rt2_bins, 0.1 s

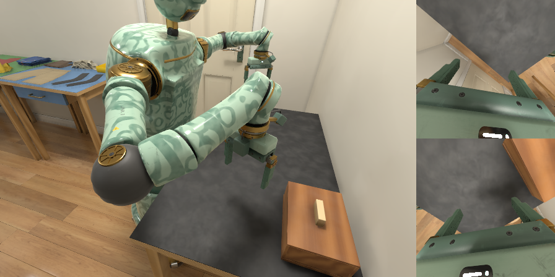R 436 -273 930, -1 -1 -100, 88 -48 0, 110. L 375 396 949, -1 0 -100, -86 -51 1, 110. Base. Camera 464 -676 1298, -26 79 -56, 95 32 1

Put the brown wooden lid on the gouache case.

1 128 128 128 128 128 128 0 128 128 128 128 128 128 0 128 128 128
